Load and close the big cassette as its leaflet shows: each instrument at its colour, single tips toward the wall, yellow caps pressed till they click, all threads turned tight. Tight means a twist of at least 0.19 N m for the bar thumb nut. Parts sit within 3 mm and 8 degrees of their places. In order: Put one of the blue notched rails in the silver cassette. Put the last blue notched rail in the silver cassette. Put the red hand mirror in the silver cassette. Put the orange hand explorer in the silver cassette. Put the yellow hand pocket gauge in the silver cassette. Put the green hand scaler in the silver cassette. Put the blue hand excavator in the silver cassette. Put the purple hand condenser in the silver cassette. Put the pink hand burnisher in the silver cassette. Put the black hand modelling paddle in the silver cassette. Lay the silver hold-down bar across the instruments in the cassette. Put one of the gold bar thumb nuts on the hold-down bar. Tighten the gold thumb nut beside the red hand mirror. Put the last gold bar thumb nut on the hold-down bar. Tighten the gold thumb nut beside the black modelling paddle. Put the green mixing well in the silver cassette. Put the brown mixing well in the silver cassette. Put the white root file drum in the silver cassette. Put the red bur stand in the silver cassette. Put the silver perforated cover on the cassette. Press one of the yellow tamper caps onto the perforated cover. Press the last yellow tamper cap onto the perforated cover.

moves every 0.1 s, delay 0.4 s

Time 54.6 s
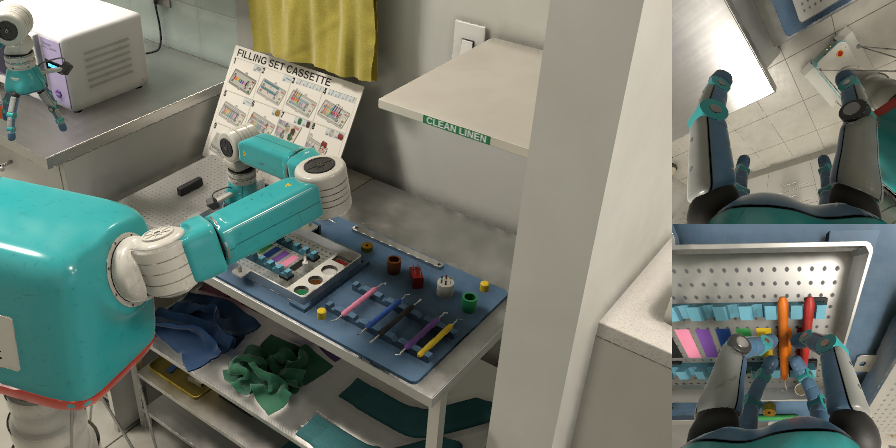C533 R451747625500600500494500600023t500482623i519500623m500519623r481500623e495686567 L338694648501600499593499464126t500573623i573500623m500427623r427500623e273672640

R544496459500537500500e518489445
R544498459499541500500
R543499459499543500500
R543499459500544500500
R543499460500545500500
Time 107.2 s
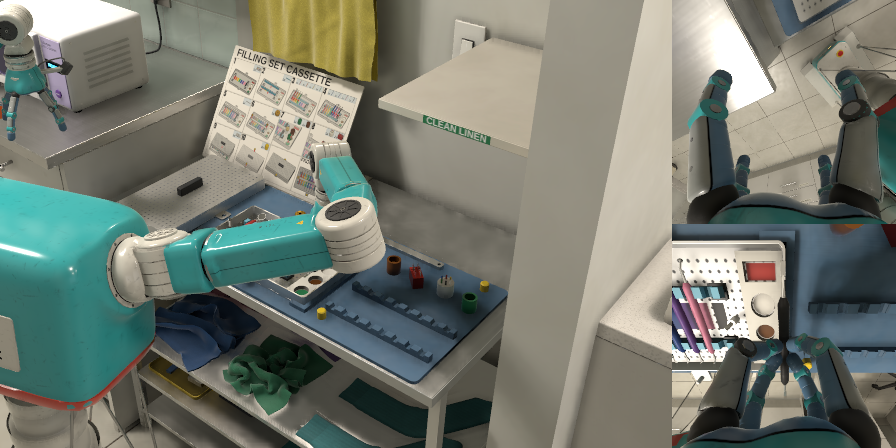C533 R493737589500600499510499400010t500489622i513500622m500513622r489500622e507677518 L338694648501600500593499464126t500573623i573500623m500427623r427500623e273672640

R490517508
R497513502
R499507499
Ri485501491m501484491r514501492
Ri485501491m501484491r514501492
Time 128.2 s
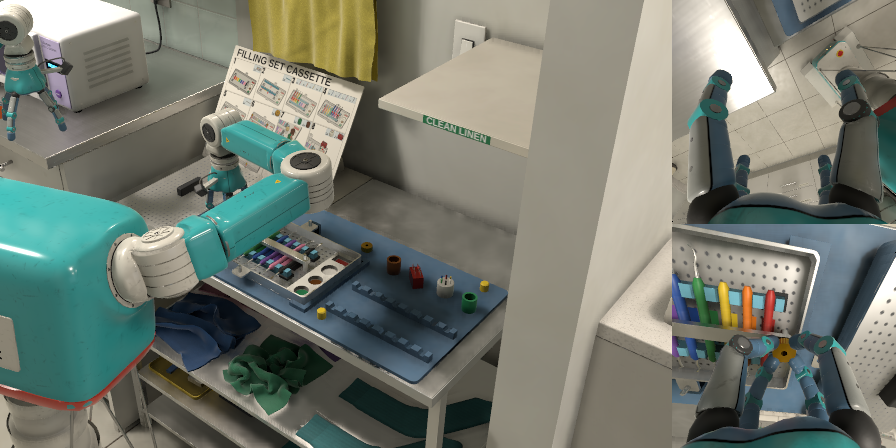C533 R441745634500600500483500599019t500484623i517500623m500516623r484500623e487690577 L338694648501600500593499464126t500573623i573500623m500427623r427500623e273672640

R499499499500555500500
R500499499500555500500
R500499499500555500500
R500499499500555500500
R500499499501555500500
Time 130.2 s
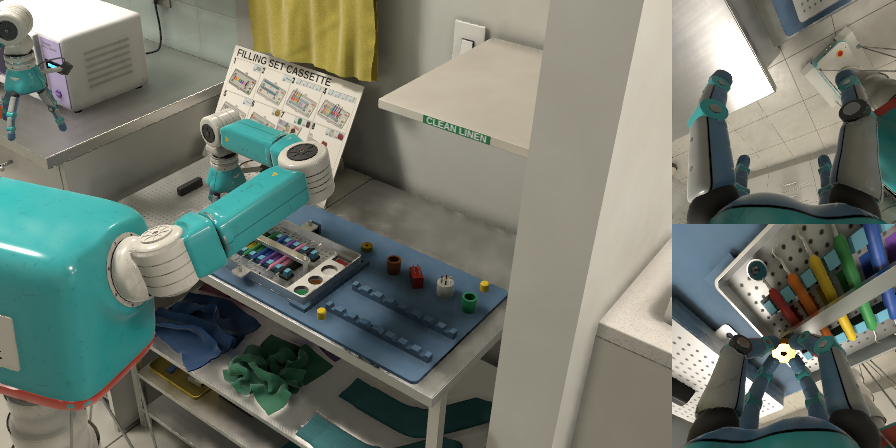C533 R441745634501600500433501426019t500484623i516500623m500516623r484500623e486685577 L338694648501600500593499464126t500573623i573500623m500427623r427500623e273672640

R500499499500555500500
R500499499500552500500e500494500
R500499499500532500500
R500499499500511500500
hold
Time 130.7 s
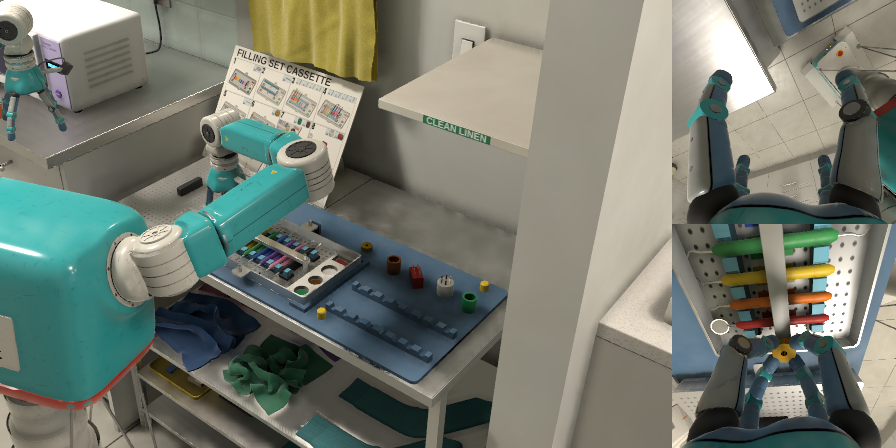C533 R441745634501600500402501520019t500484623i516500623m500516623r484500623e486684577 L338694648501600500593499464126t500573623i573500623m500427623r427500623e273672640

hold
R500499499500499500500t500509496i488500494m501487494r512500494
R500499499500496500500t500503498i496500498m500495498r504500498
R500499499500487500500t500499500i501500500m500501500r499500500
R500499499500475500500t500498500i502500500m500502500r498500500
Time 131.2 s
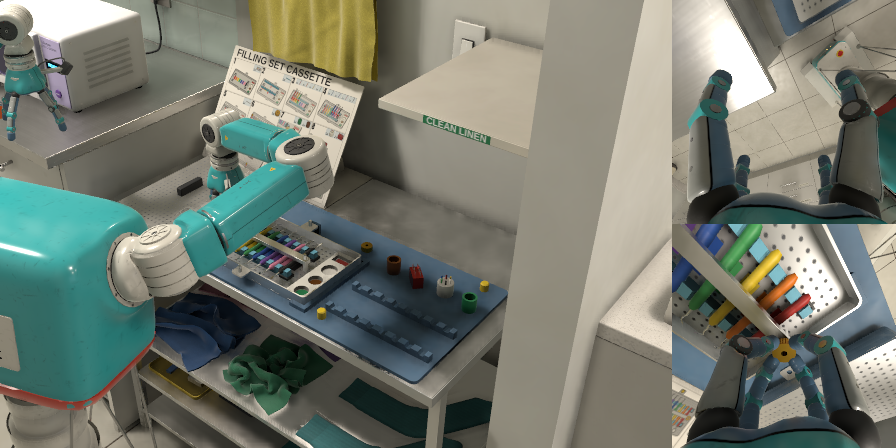C533 R441745634501600500417500556019t500484623i516500623m500516623r484500623e486682577 L338694648501600500593499464126t500573623i573500623m500427623r427500623e273672640

R499499499500461500500t500497500i503500500m500503500r497500500
R499499499501449500500t500496500i503500500m500503500r497500500
R499498499501443500500r497500500
R500498499500442500500i502500500m500503500
R500498500500442499500m500502499
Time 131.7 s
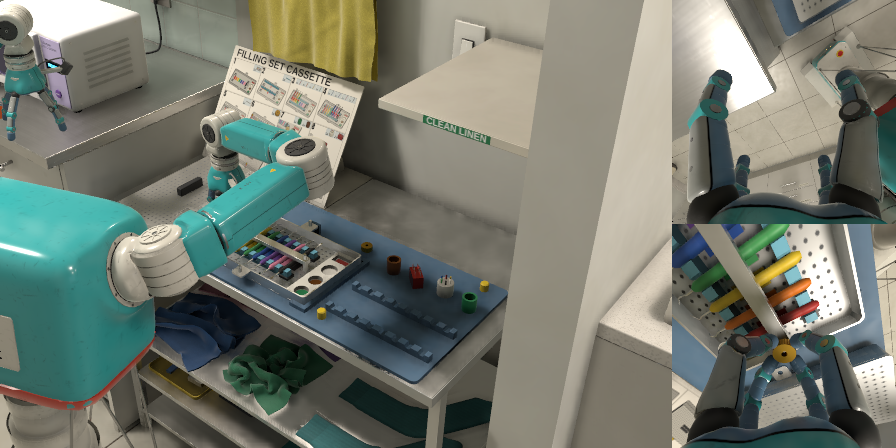C533 R441745633501600500402501522024t500481623i519500623m500519624r481500623e486683577 L338694648501600500593499464126t500573623i573500623m500427623r427500623e273672640

R500499500500442499500m500501499e500500500
R499498499500443500500
R499498499500443500500
R500498499500442500500
R500499500500442500500
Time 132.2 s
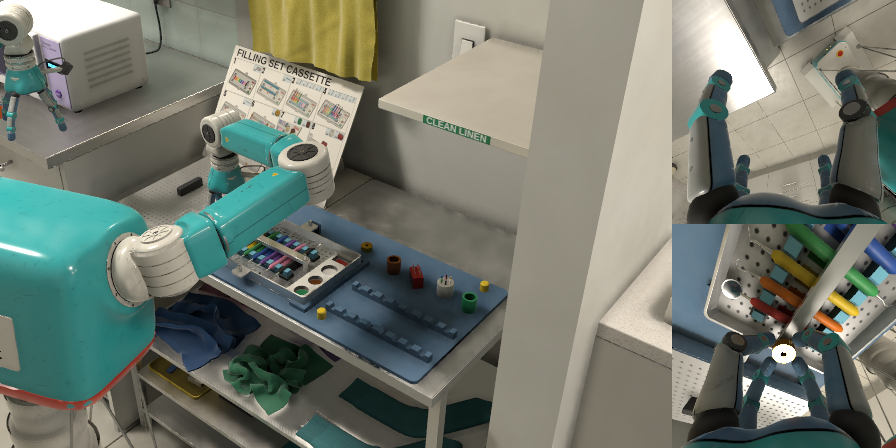C533 R441745633501600500435501424030t500478623i522500623m500522623r478500623e486685577 L338694648501600500593499464126t500573623i573500623m500427623r427500623e273672640

R500499500500442500500
R499499499500442500500
R499498499501442500500e500500500
R500498499501442500500
R500498499500443500500
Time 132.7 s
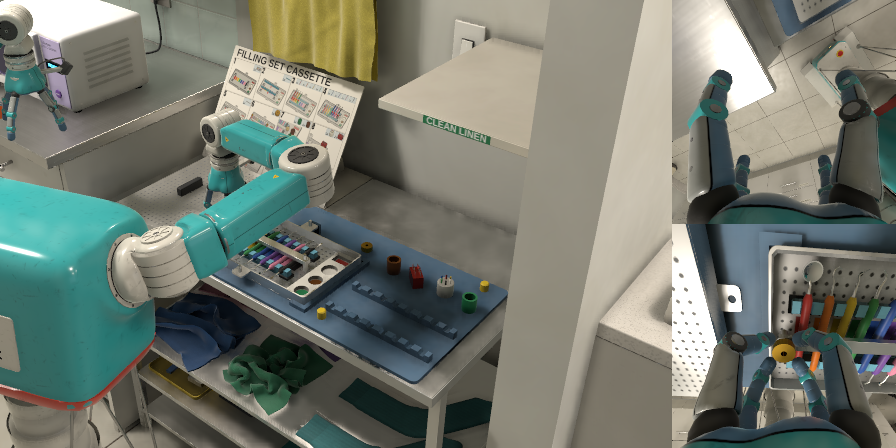C533 R441745634501600500537500407030t500478623i522500623m500522623r478500623e487687577 L338694648501600500593499464126t500573623i573500623m500427623r427500623e273672640

R500499499500443499500
R500499500500442500500
R499499499500442500500
R499499499500442500500
R499498499500442499500e500500500
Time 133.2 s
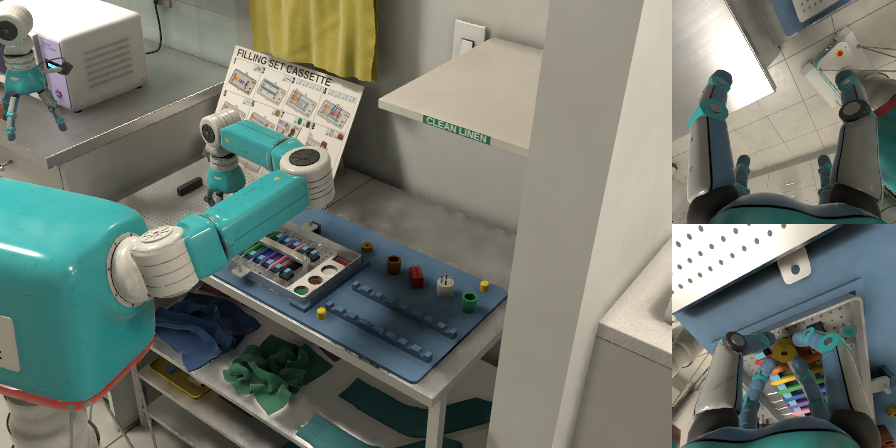C533 R441745634501600501599499490030t500478623i522500623m500522623r478500623e487688577 L338694648501600499593499464126t500573623i573500623m500427623r427500623e273672640

R500498499500443499500
R500498499500443500500
R500499499500442500500
R500499499500442500500
R500499499500442500500e500499500
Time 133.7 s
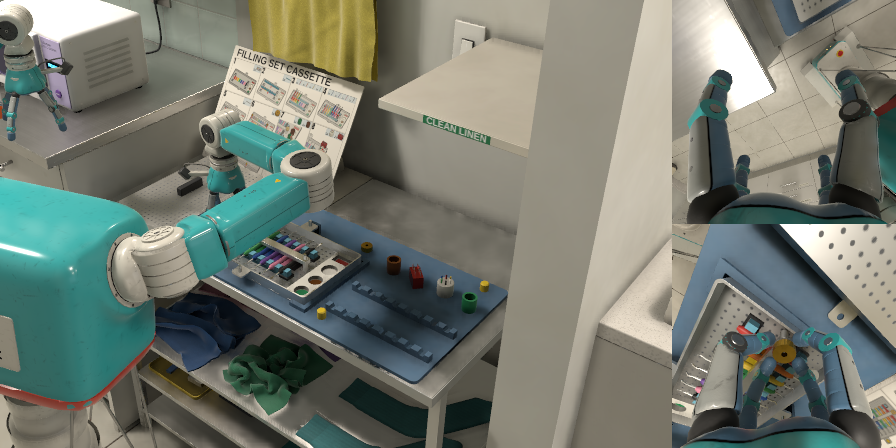C533 R441745633501600501555499583030t500478623i522500623m500522623r478500623e487690577 L338694648501600500593499464126t500573623i573500623m500427623r427500623e273672640

R500498500500446499500
R500498500500467499500
R499499499500488500500
hold
hold
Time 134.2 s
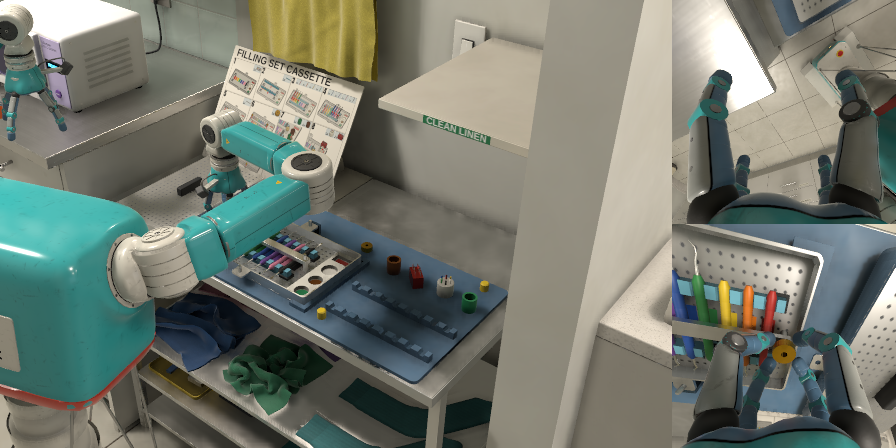C533 R441745633501600501453500588030t500478623i522500623m500522623r478500623e487690577 L338694648501600500593499464126t500573623i573500623m500427623r427500623e273672640

R500498499500502500500t500504500i496500500m500496500r504500500
R500498499500506500500t500505500i495500500m500495500r505500500
R500498500500513500500t500505500i495500500r505500500
R500498500500522500500t500505500i495500500m500495500r505500500
R500499499500537500500t500499500i499500500m500495500r501500500
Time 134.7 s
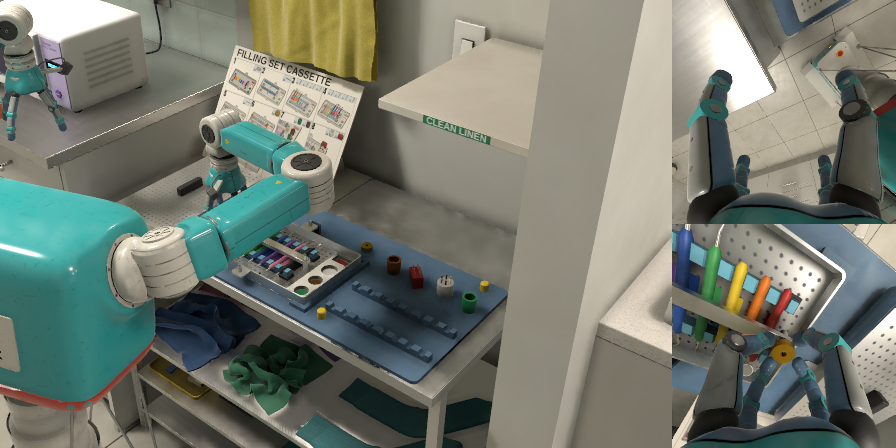C533 R441745633501600501445500583029t500479623i521500623m500522623r479500623e487691577 L338694648501600500593499464126t500573623i573500623m500427623r427500623e273672640

R500499499500550500500t500503498i495500498m500496498r505500498
R500499499500556500500t500508496i489500494m500490494r511500494
R500499499500558500500t500512494i483500491m500484491r517500491
R500498499500558500500i483500491
R500498500500558500500
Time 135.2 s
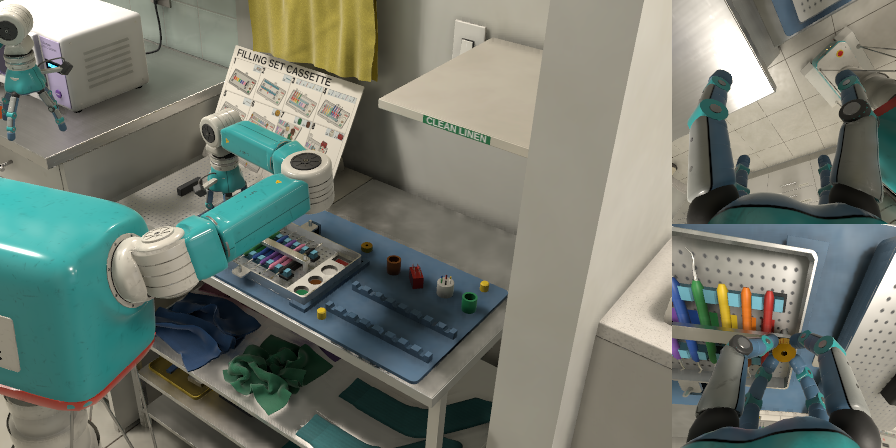C533 R441745633501600500497500600022t500482623i518500624m500517624r482500624e487690577 L338694648501600500593499464126t500573623i573500623m500427623r427500623e273672640

R500498500500558500500
R500498499501558500500e500494499
R500498499501558500500
R500498499500558500500
R500498500500558500500
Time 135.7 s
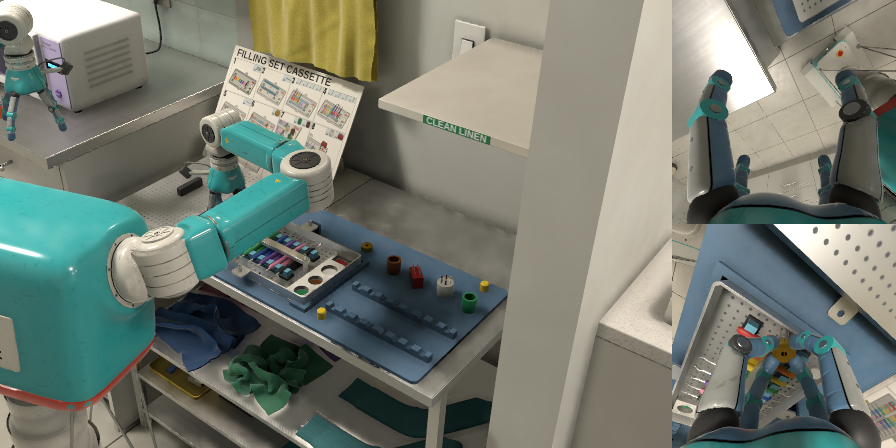C533 R441745633501600500587499549019t500484623i516500623m500516623r484500623e487690577 L338694648501600500593499464126t500573623i573500623m500427623r427500623e273672640

R500498499500558500500
R500498499500558500500
R500498499500558500500
R500498499500558500500
R500498499500558500500
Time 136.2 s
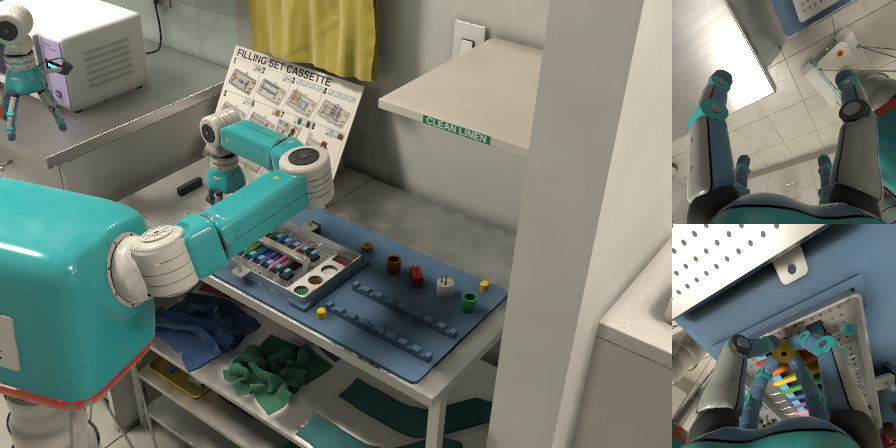C533 R441745634501600500583499445019t500484623i516500623m500516623r484500623e487688577 L338694648501600499593499464126t500573623i573500623m500427623r427500623e273672640

R500498499500558500500
R500498499500558500500e500494499
R500498499500558500500
R500498499500558499500
R500498499500558500500
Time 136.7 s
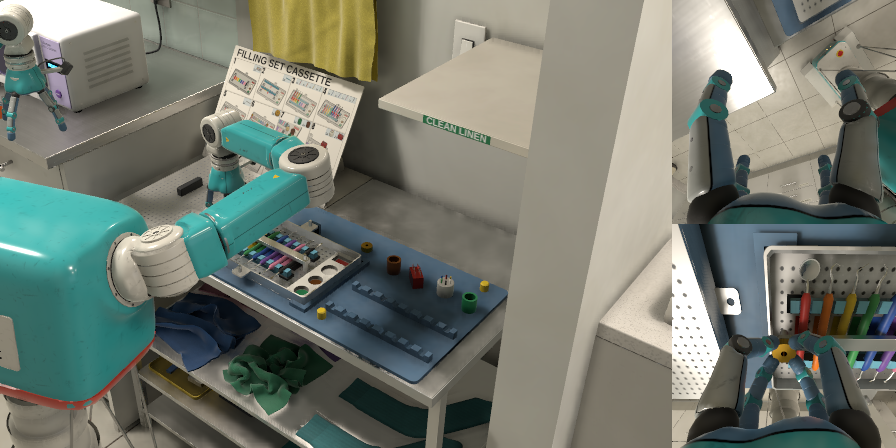C533 R441745634500600500489500401019t500484623i516500623m500516623r484500623e487687577 L338694648501600500593499464126t500573623i573500623m500427623r427500623e273672640

R500498499500558500500
R500498499500558500500
R500499499500558500500
R500498499500558500500
R500498499500554500500
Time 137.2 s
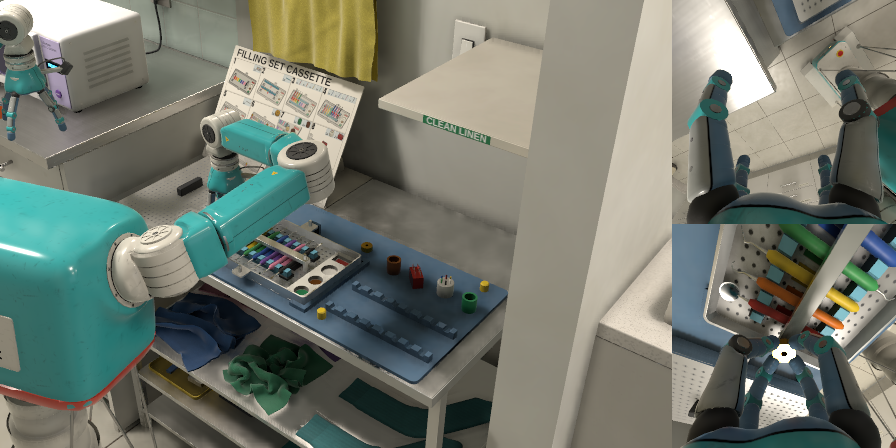C533 R441745634500600500407500464019t500484623i516500623m500517623r484500623e486684577 L338694648501600500593499464126t500573623i573500623m500427623r427500623e273672640

R500499499500534500500
hold
R500498499
Re500497500
R500498499500500500500
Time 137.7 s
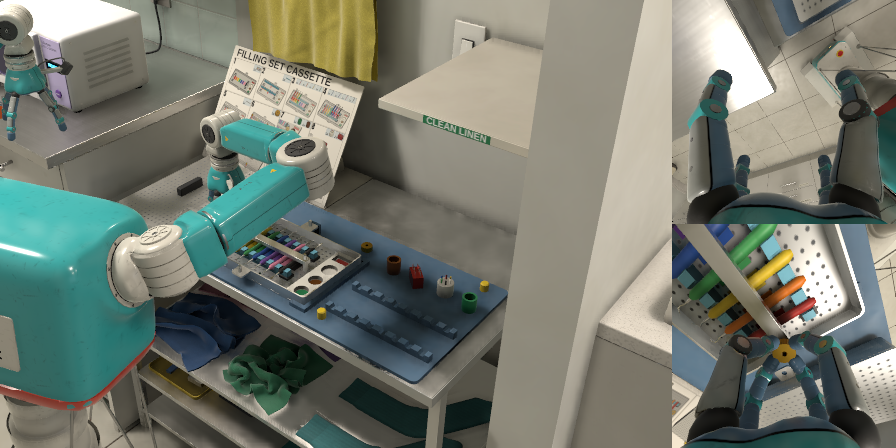C533 R441745633501600500416500554019t500484623i516500623m500517623r484500623e486683577 L338694648501600500593499464126t500573623i573500623m500427623r427500623e273672640

hold
Rt500508496i488500494m500488494r512500494
R500498499500499500500t500503499i496500498m500496498r504500498
R500498499500496500500t500499500i501500500m500501500r499500500
R499499499500487500500t500498500i502500500m500502500r498500500
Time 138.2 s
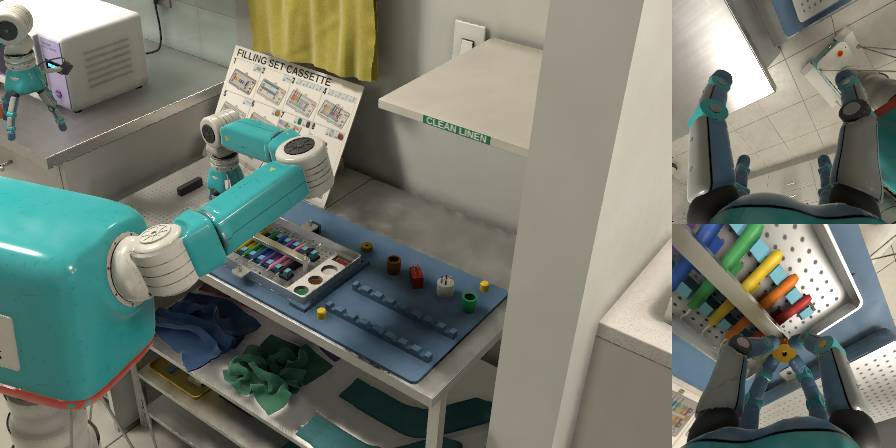C533 R441745633501600500417500555019t500484623i516500623m500517623r484500623e486682577 L338694648501600499593499464126t500573623i573500623m500427623r427500623e273672640

R499499499500476500500t500497500i503500500m500503500r497500500
R500498499500461500500t500497500
R500498499500449500500i502500500
R500499499500444500500i502500500r498500500
R499499499500442500500t500499500m500501500
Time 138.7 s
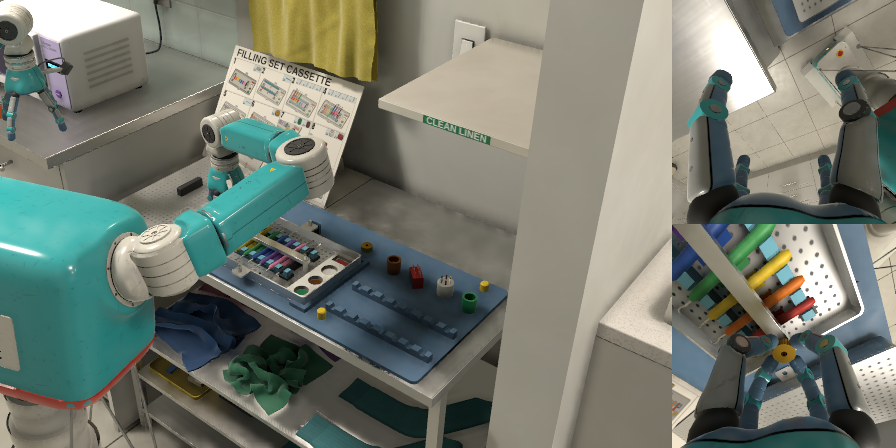C533 R441745633501600500407501537024t500481623i519500623m500519623r481500623e486683577 L338694648501600500593499464126t500573623i573500623m500427623r427500623e273672640

R499498500500442500500
R500498500501442500500t500499500m500501500e500500500
R500499500501442500500
R500499499500442500500
R500499499500443500500
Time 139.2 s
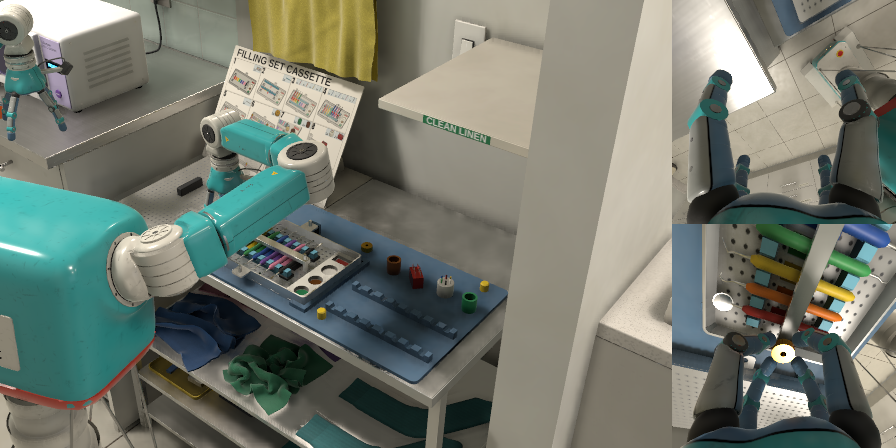C533 R441745633501600500420500440029t500479623i521500623m500521623r479500623e486685577 L338694648501600500593499464126t500573623i573500623m500427623r427500623e273672640

R500498500500443500500
R499498499500442500500
R499498499500442500500
R500499499500442500500
R500499499500443500500
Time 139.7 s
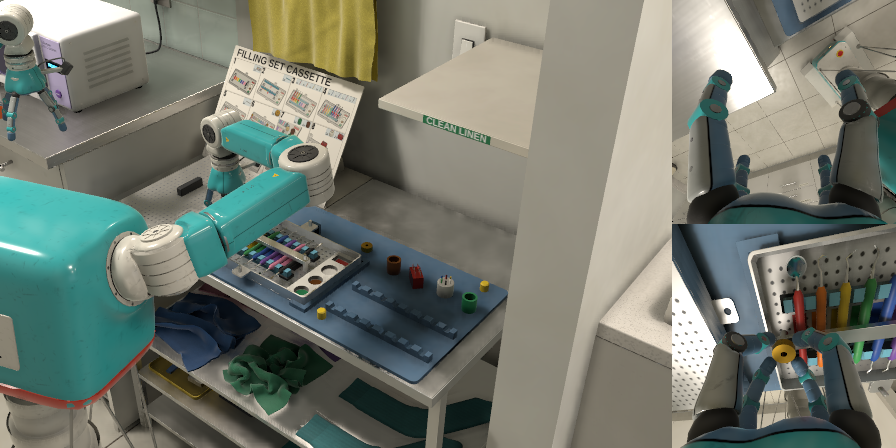C533 R441745634501600500516500401030t500478623i521500623m500522623r478500623e487687577 L338694648501600499593499464126t500573623i573500623m500427623r427500623e273672640

R499498499500442500500e500499500
R499498499500442500500
R500498500500443500500
R500499499500443500500
R500499499500442500500
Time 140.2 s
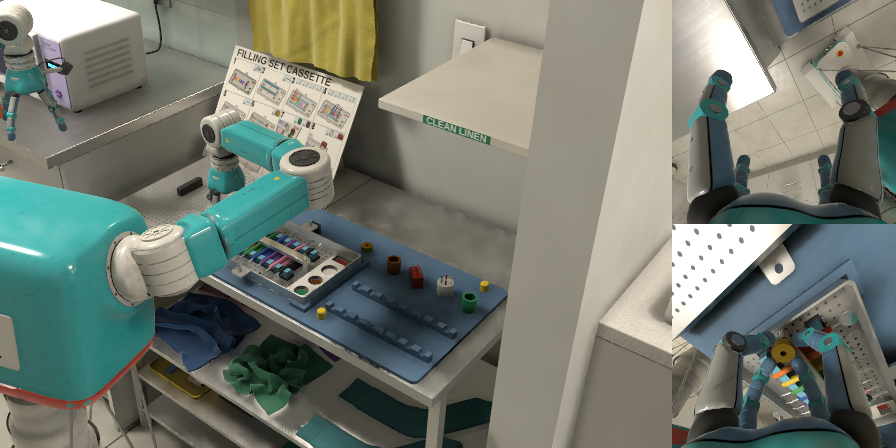C533 R441745633501600500595499469030t500478623i521500623m500522623r478500623e487688577 L338694648501600500593499464126t500573623i573500623m500427623r427500623e273672640

R500499499500442500500
R500498499500442500500
R499498499500442500500
R499499499500443500500e501500499
R500499499500443500500
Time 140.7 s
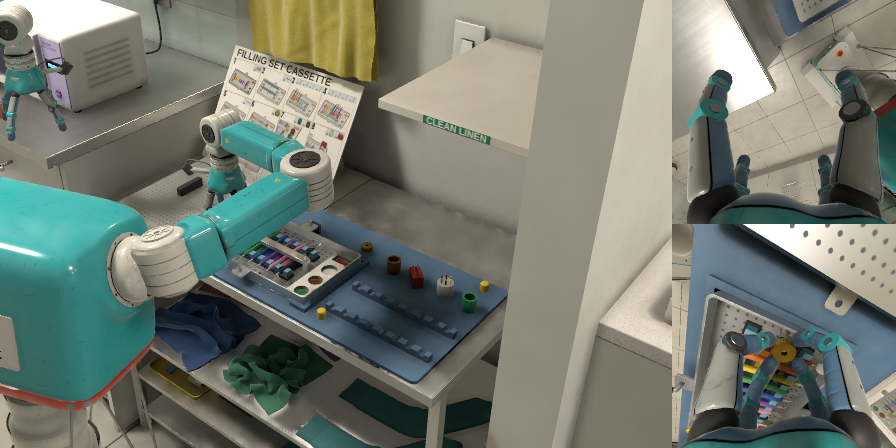C533 R441745633501600500572499570030t500478623i521500623m500522623r478500623e487690577 L338694648501600500593499464126t500573623i573500623m500427623r427500623e273672640

R500498500500442500500
R500498500500446500500
R500499499500467500500
R500499499500488500500
hold
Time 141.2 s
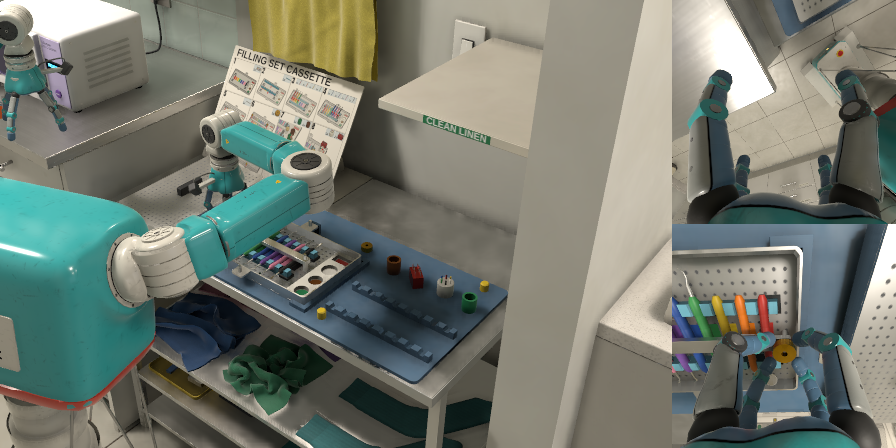C533 R441745633501600500471500596030t500478623i521500623m500522623r478500623e487691577 L338694648500600500593499464126t500573623i573500623m500427623r427500623e273672640

hold
R499498499500502500500t500504500i496500500m500496500r504500500
R499498499500506500500i495500500r505500500
R499498499500513500500t500504500i495500500m500495500r505500500
R499498500500522500500t500504500i495500500m500495500r505500500
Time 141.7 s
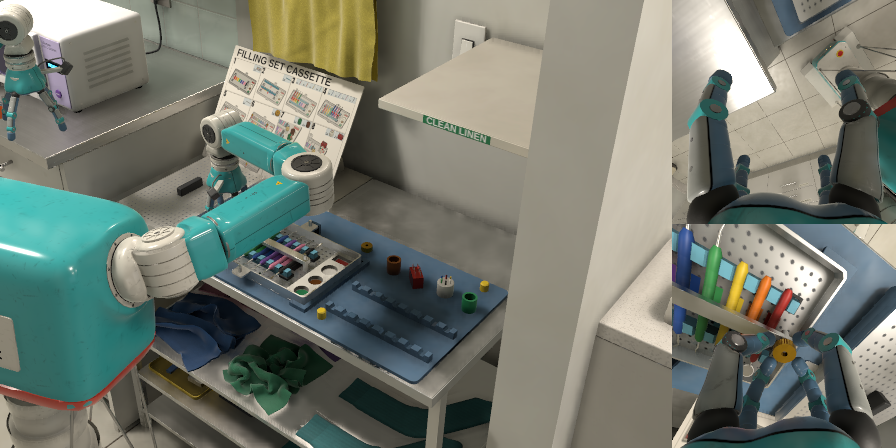C533 R441745633501600500444500583030t500478623i521500623m500522623r478500623e487691577 L338694648501600500593499464126t500573623i573500623m500427623r427500623e273672640

R500499500500537500500t500505500i495500500m500497500r501500500
R500499499501550500500t500503499i495500498m500496498r506500498
R500499499501556500500t500507496i489500494m500490495r512500494e500496500
R500499500500558500500t500509494i486500491m500485492r516500491
R500499500500558500500t500507496i489500494m500489495r513500494
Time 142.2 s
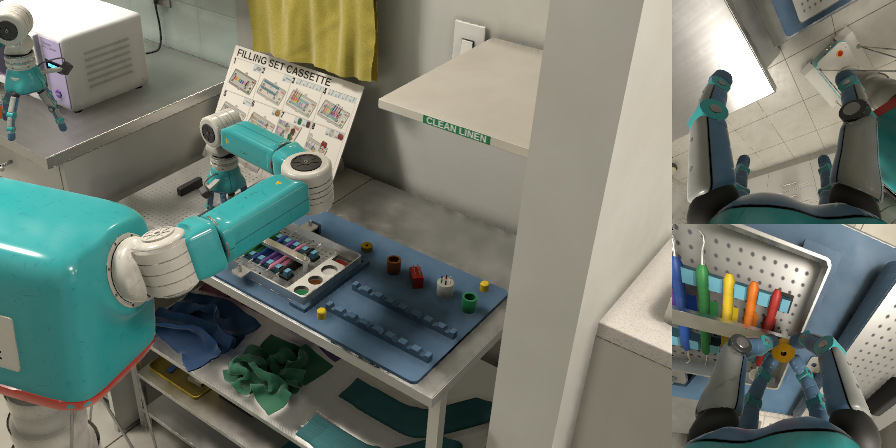C533 R441745633500600500477500597021t500483624i517500624m500518624r482500624e487691577 L338694648501600500593499464126t500573623i573500623m500427623r427500623e273672640

R500498499500558500500
R500498499500558500500r511500495
R500498499500558500500
R500498499501558500500
R500498499501558500500
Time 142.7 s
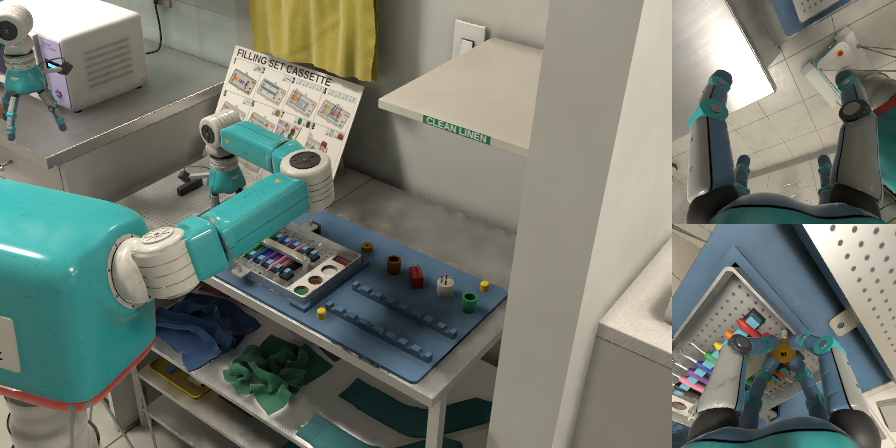C533 R441745634501600500575499566020t500483623i516500623m500517623r483500623e487690577 L338694648501600500593499464126t500573623i573500623m500427623r427500623e273673640

R500498499500558500500
R499498499500558500500e499495500
R499498499500558500500
R500498499501558500500
R499498499501558500500
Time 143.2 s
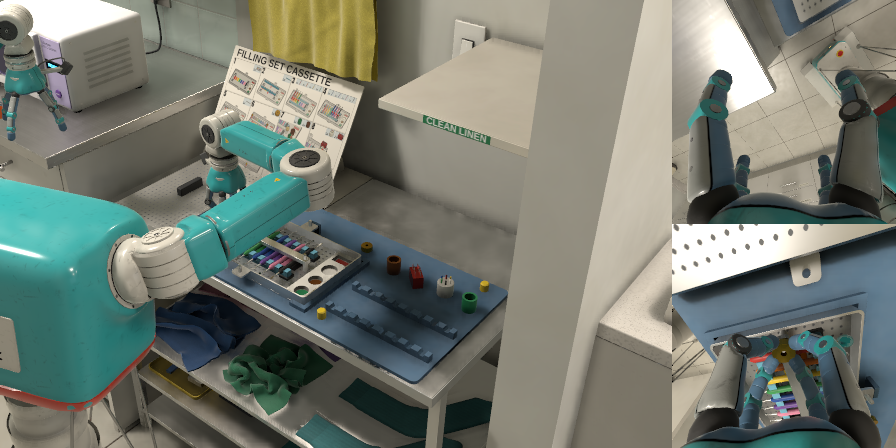C533 R441745634501600500593499464020t500483623i516500623m500517623r483500623e487689577 L338694648501600500593499464126t500573623i573500623m500427623r427500623e273673640

R499498499500558500500
R499498499500558500500
R499498499500558500500
R499498499500558500500e500495499
R499498499500558500500t500508496i487500494m500488494r513500493
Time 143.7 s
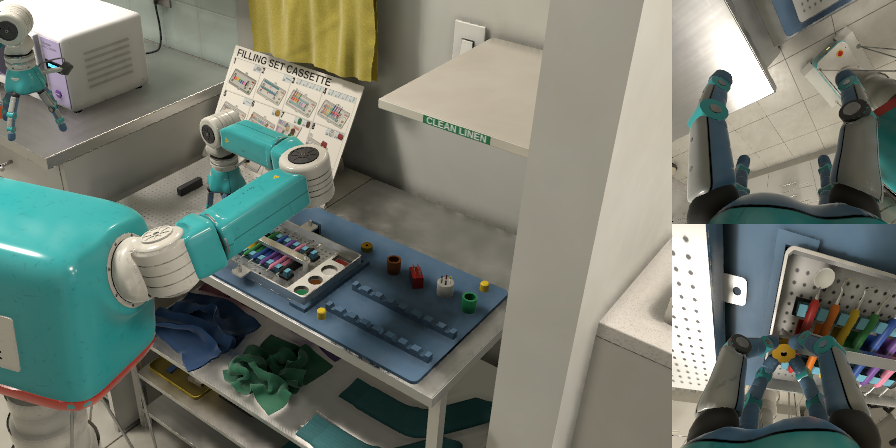C533 R441745634501600500511500401020t500483623i516500623m500517623r483500623e486687577 L338694648500600499593499464126t500573623i573500623m500427623r427500623e273672640

R499498499501558500500t500509496i486500493m500486493r515500493
R499498499501558500500t500510495i484500492m500485492r516500492
R499498499500558500500
R499498499500557500500i486499493m500487494r514499493
R499498499500558500500t500507497i489499495m500491496r511499495
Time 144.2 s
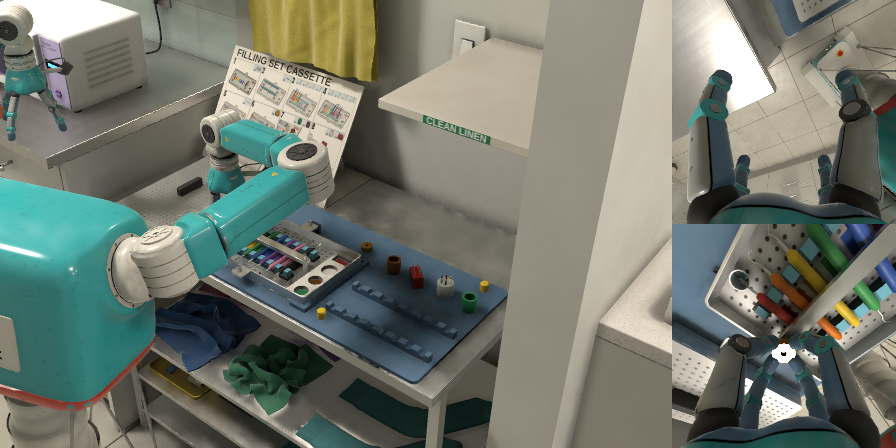C533 R441745633501600500417501445019t500483623i516500623m500516623r484500623e486685577 L338694648500600499593499464126t500573623i573500623m500427623r427500623e273672640

R500498499500554500500t500508496m500490495r512499494e499494500
R500498499500534500500t500507497i489499495r512499495
Ri488499495m500489495r513499494
hold
R500498499500500500500i489499495m500490496r512499495
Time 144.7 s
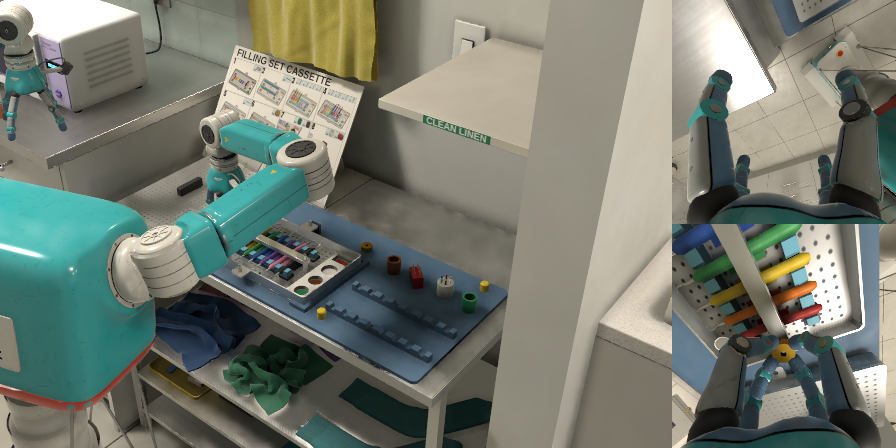C533 R441745633501600500411501546020t500483623i516500623m500516623r483500623e486683577 L338694648501600499593499464126t500573623i573500623m500427623r427500623e273672640

Rt500505497i492499496m500492496r509499496
R500499499500499500500t500502499i497500499m500497499r503500499
R499499499500496500500t500499500i501500500m500501500r499500500
R499498499500487500500t500498500i502500500m500502500r498500500
R500499499500476500500t500497500i503500500m500503500r497500500
R500499500500461500500t500497500i503500500
R500498500500448500500t500498500m500502500
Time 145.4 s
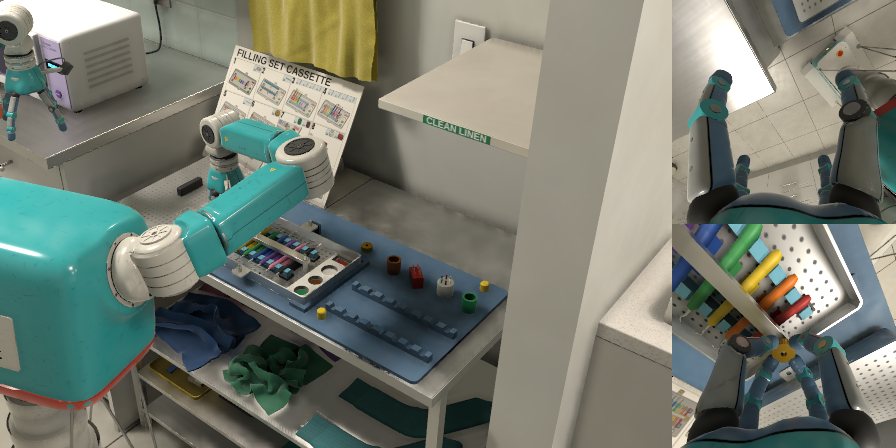C533 R441745633501600500416501554021t500483623i517500623m500517623r482500623e486683577 L338694648501600499593499464126t500573623i573500623m500427623r427500623e273672640

R500498499500443500500i503500500m500502500r498500500
R500499499500443500500i502500500
R500499499500443500500t500499500e501501499
R499498500500442500500
R499498500501442500500
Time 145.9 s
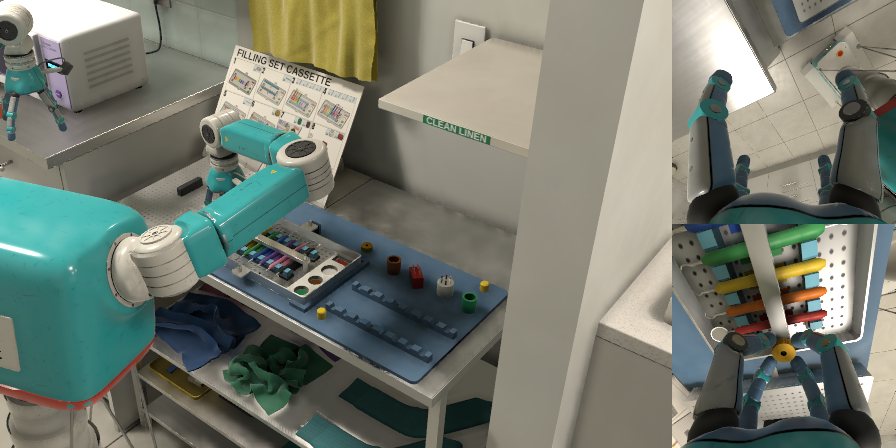C533 R441745634501600500401501490028t500479623i520500623m500520623r479500624e486685577 L338694648501600500593499464126t500573623i573500623m500427623r427500623e273672640

R500499499500442500500
R500499499500442500500
R499499499500442500500
R500498499500443500500
R500498500501443500500
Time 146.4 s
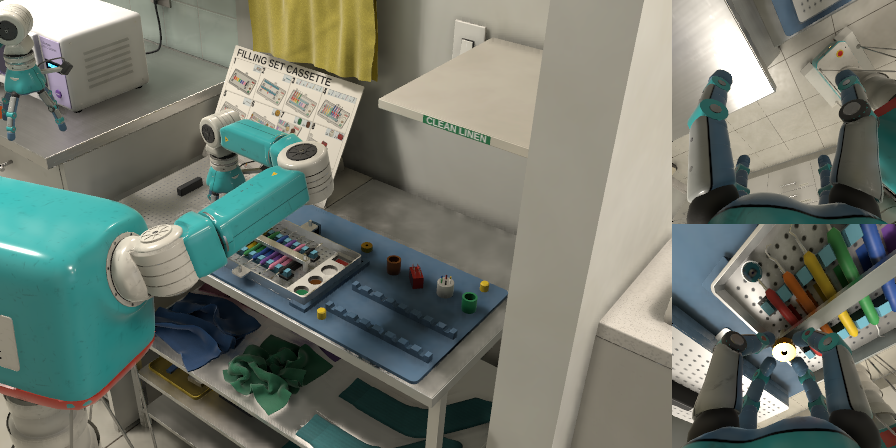C533 R441745634501600500463500407030t500478623i522500623m500521623r478500624e486686577 L338694648501600500593499464126t500573623i573500623m500427623r427500623e273672640

R500499500501442500500e500499500
R499499499500442500500
R499498499500442500500
R500498499500442500500
R500499499500442499500
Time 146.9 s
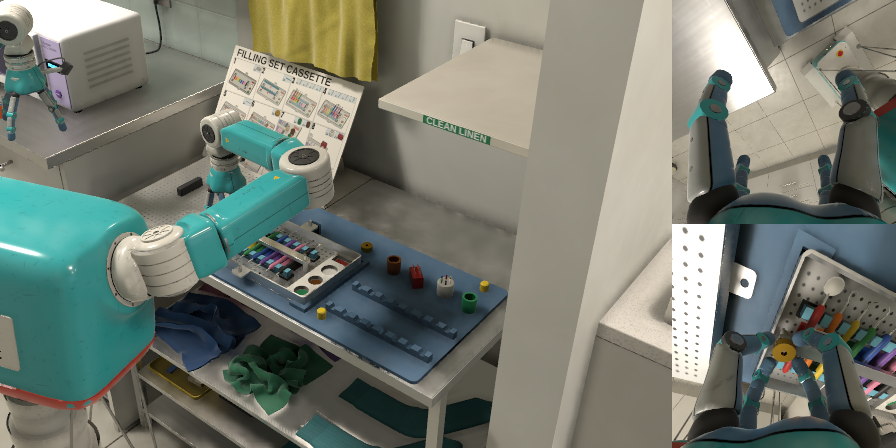C533 R441745634501600500565500424030t500478623i522500623m500521623r478500624e487688577 L338694648501600500593499464126t500573623i573500623m500427623r427500623e273672640

R500498499500443499500
R499498499500443500500
R500499499500442500500
R500499499500442500500
R499498500500442500500e500499500
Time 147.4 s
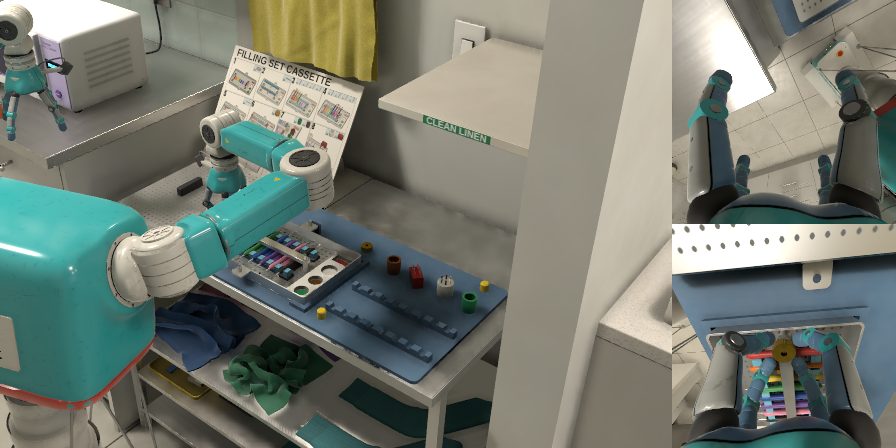C533 R441745634501600500597499523030t500478623i522500623m500521623r478500624e487689577 L338694648501600500593499464126t500573623i573500623m500427623r427500623e273672640

R499498499500442500500
R500498499500442500500
R500499499500442500500
R500499499500447499500
R500499499500467499500
